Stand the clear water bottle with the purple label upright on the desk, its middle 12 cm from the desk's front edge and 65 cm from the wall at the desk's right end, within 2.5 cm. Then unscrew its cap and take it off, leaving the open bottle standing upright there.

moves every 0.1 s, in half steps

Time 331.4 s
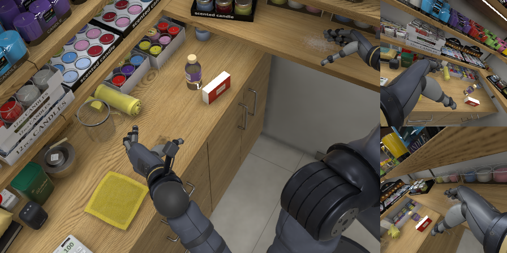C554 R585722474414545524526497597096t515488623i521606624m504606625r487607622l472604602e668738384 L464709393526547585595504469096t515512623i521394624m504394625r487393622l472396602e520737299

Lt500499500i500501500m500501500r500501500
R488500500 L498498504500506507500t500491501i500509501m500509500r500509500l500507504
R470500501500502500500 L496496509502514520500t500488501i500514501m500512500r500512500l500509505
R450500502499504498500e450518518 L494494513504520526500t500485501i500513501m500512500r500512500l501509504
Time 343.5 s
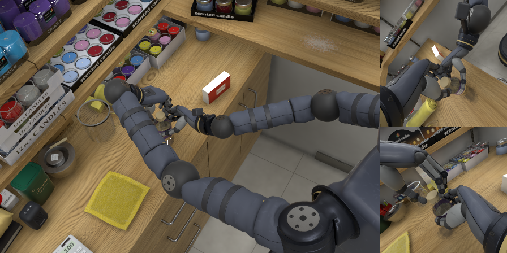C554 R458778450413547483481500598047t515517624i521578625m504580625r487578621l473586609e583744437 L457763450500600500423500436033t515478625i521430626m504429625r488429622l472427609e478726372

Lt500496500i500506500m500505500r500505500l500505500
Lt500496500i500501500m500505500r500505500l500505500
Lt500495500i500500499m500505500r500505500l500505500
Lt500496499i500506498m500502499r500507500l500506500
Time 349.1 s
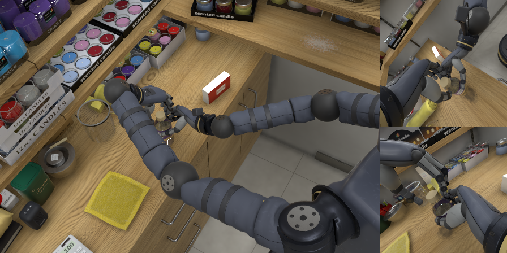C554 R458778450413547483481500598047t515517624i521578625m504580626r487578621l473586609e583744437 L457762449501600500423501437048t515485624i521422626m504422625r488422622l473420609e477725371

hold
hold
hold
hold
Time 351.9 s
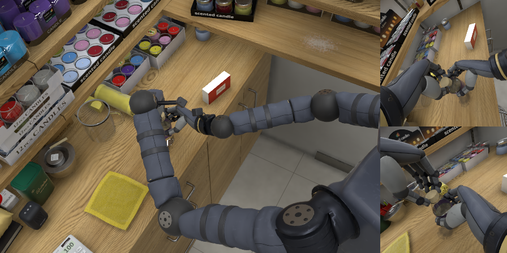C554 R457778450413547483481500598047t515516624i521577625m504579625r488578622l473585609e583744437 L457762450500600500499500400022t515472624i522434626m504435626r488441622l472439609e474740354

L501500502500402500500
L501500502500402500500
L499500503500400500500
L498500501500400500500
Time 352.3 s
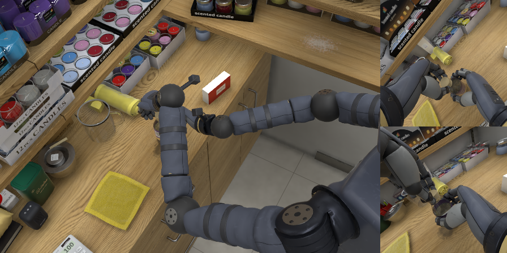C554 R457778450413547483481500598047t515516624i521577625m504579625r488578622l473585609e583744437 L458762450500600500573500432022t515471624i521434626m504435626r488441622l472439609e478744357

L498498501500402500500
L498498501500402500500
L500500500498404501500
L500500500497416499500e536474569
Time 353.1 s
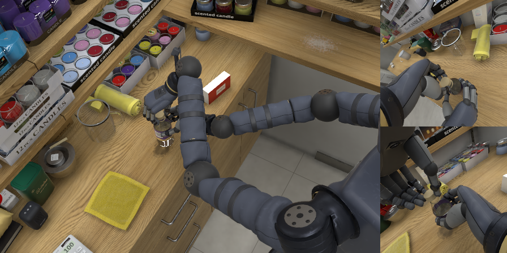C554 R458778450413547483481500598047t515516624i521577625m504579625r488578622l473585609e583744437 L458761450499600500598501520021t516471624i521434626m504435626r488441622l472439609e490739379

L498484501
L501490502
hold
Rt501526494m501492498r499497500l500499500 L500500500
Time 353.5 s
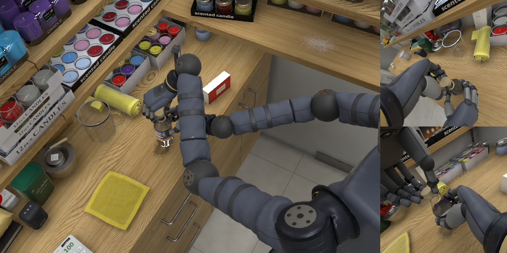C554 R458778450413547483481500598047t515516624i521577625m504579625r488578622l473585609e583744437 L457759450499600500598501520021t516471624i521433626m504435626r488441622l472439609e490738379

hold
Rt501520497i499489499m500494499 L497498499
Rt500507500i500496500m500498500r501499500l500501500 L493486495500506500500
Rt500499500i500501500m500501500r501501500l500502500 L483472491500514500500
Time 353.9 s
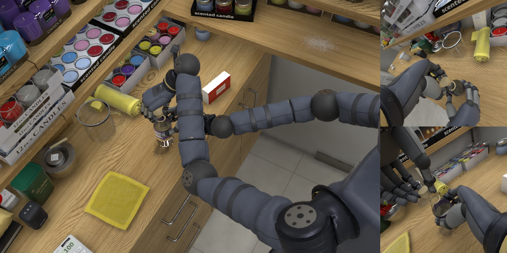C554 R458778450413547483481500598049t515515624i521578625m504580625r487577622l473584609e583744437 L457757449499600500598501518021t516471624i521433626m504435626r488441622l472439609e489738379

Rt500499500i500502500m500502500r501503500 L466468481500524500500
Rt500499500i500503500m500503500r500504500l501501500 L447476473500532500500
Rt499498500i500504500m500504500r500505500l500505500 L437490467500536500500
Rt499489499i500512500m500511500r500511500l500511497 L436502466500536500500
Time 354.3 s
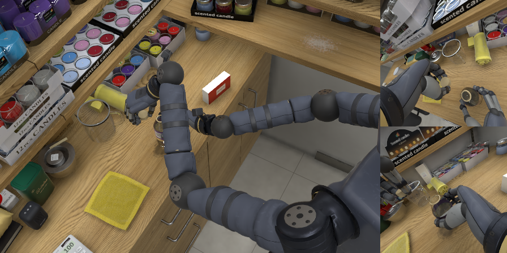C554 R458779450413547483481500598058t515511625i521583626m504584625r488583622l473589609e583744437 L444753443499600500600501493021t516471624i521433626m504435626r488441622l472439609e481737370

Rt500478499i500518500m500519500r500516500l499515494 L439516466500536500500
R502498499t500482499i500514500m500516500r500514499l500511495 L442528469502536499500t501470488i500521493m501511495
R513492502t500491500m500508500r499511500 L450544474500536500500e477514437
R527486503500502500500t500499500i500504500l500502499 L459554478500536500500e482514441
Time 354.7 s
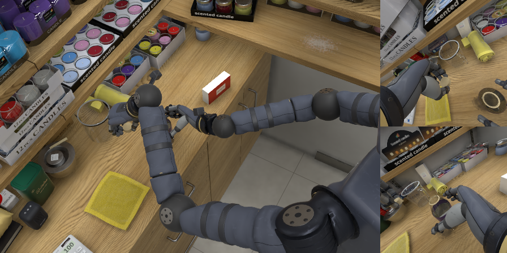C554 R459778450413547483481500598095t514490624i521600626m504602625r488601622l473602604e584745438 L432760437500600500594500465021t513471624i523434626m504434626r488441622l472439609e475740356

R537482504500508500500 L469562483500536500500
R540480502500514500500 L480568489500536500500
R537482497500522500500e516508507 L486572492500536500500t505471489i497520493m501513495
R532486491500528500500e503500501 L490574494503534501500
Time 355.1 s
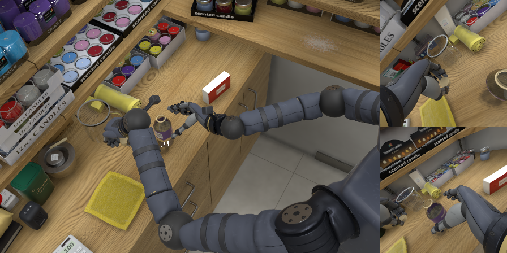C554 R468774450412547495494500600095t515492624i521602626m504602625r487603622l473602604e590747442 L428775435500600499581500441021t513471624i522434626m504434626r488441622l472439609e474744347

R531488489500530500500e492496498 L494576497503528501500t506471489
R530490487500532500500e489502490 L498578497500520500500
R529490486500532500500e486508480 L500572500500510500500
R529492483500530500500e485512474 L501562502
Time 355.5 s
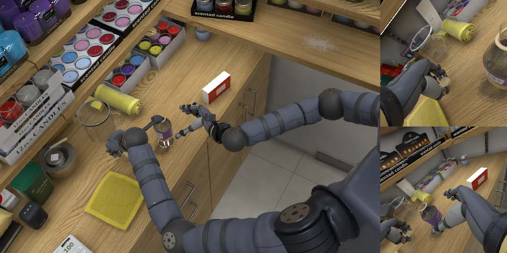C554 R475771448413547516518500598095t515492624i521602626m504602625r487603622l473602604e588747440 L427792434500600500572500431022t514471624i522434626m504435626r488441622l472439609e476749343

R526492480500528500500e481510472 L500544500
R521496481500526500500 L501530497
R512498488500516500500 L502516499
Lt505470488
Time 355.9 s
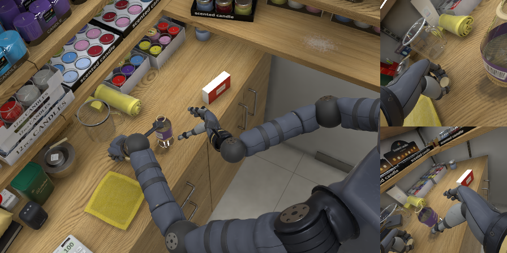C554 R479770446417547529533500595095t515492624i521602626m504602625r487603622l473602604e585749435 L427797434500600500573500431022t514471624i522434626m504435626r488441622l472439609e477751343

hold
hold
Lt503477492i499516495m500509496
Lt500492498i500505499m500503499
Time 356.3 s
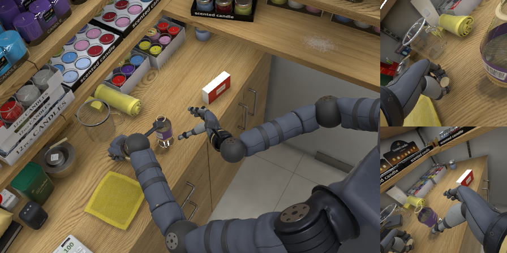C554 R478771446417547529532500595095t515492624i521602626m504602625r487603622l473602604e585749435 L427797434500600500573500431022t516472624i522434626m504435625r488441622l472439609e477751343

Lt499501500i500499500m500499500r500499500l500499500
Lt499502500i500498500m500497500r500497500l500497500
Lt500502500i500496500m500496500r500496500l500496500
Lt500503500i500495500m500495500r500495500l500495500
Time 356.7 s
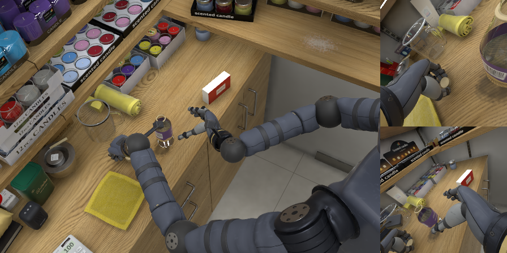C554 R478771446417547528532500595095t515492624i521602626m504602625r487603622l473602604e585749435 L427797434500600500573500431028t515475624i522432626m504432626r488438622l472436609e477751343

Lt500511500i499487500m500490500r500488500l500485500
Lt500512500i499487500l499485500
Lt500510500i499490499r500490500l500490500
Lt500502500i499495499m500497500r500494500
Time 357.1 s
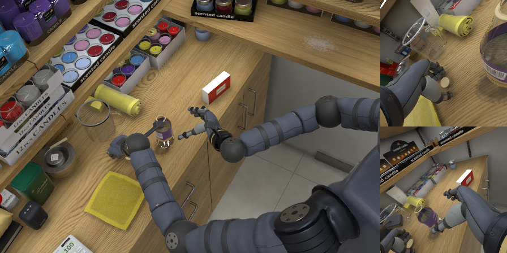C554 R478771446417547528532500595095t515492624i521602626m504602625r487603622l473602604e585749435 L427797434500600500573500431050t515486624i521419625m504424625r488426622l471421609e477751343

L500498500t500498500i500501500l501499500
L500482500t500497500i500504500
L501464497501502502500t500494500i500502501m500501500
L502450492509506511500t501488499i500504500m500504499
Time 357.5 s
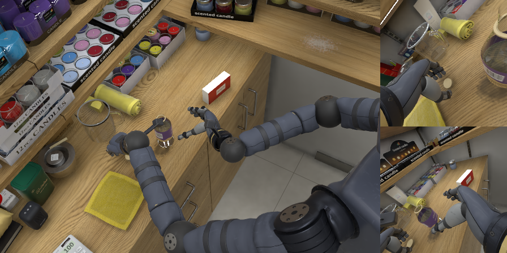C554 R478771446417547528532500595095t515492624i521602626m504602625r487603622l473602604e585749435 L427794434499600501572501431047t515483624i521420625m504422625r488423622l472420609e477750342

R502498499 L506444483515512521500t500501500i500502500m500501500
L511442475519514524500m500499500
L512446470520514523500
L514452464519514524500t500502500
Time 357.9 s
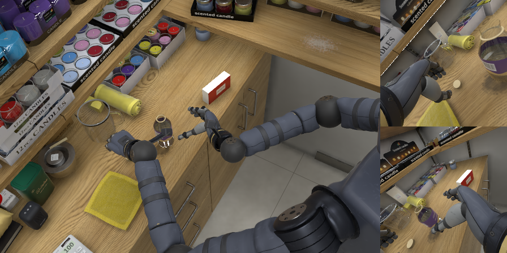C554 R479771446417547528532500595095t515492624i521602626m504602625r487603622l473602604e585749435 L429780428481597516562525426046t515483624i521422625m504423625r488423622l472420609e475751328

L514456461518514522500
R500500500 L514464461517512520500
L513474467512510516500
L508488482507506508500
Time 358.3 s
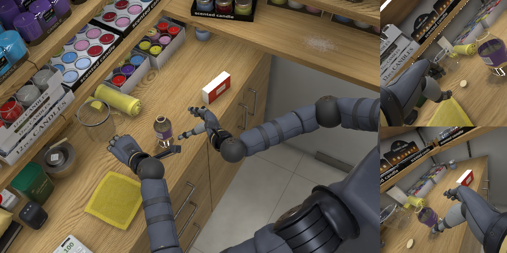C554 R478771446417547528532500595095t515492624i521602626m504602625r487603622l473602604e585749435 L431772421469591528551541424046t515483624i521422625m504423625r488423622l472420609e475749312

L501496495
L500502500500500500500
hold
hold
hold
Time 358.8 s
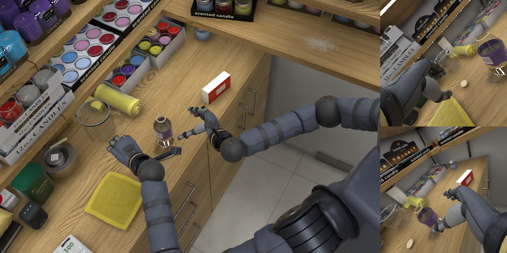C554 R478771446417547529532500595095t515492624i521602626m504602625r487603622l473602604e585749435 L431772421469591529550542424046t515483624i521422625m504423625r488423622l472420609e476749310

hold
hold
L502498499
hold
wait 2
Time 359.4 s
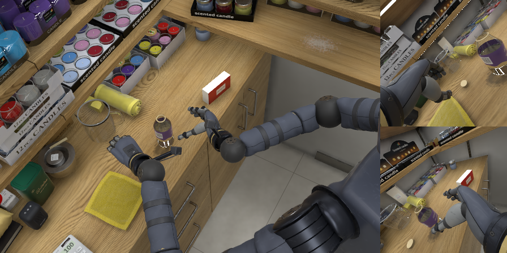C554 R478771446417547528532500595095t515492624i521602626m504602625r487603622l473602604e585749435 L432772421469591529551541424046t515483624i521422625m504423625r488423622l472420609e476749310

hold
hold
hold
hold
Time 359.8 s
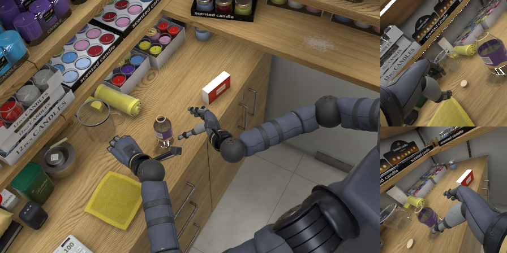C554 R478771446417547528532500595095t515492624i521602626m504602625r487603622l473602604e585749435 L432772421469591529551541424046t515483624i521422625m504423625r488422622l472420609e476749310

hold
hold
hold
hold
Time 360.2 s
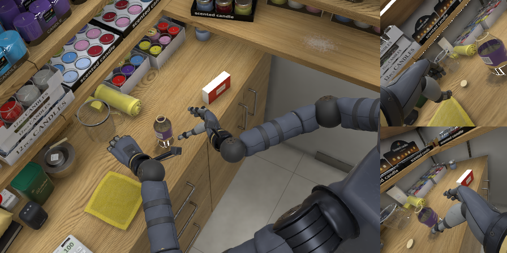C554 R478771446417547528532500595095t515492624i521602626m504602625r487603622l473602604e585749435 L432772421469591529551541424046t515483624i521422625m504423625r488422622l472420609e476749310

done
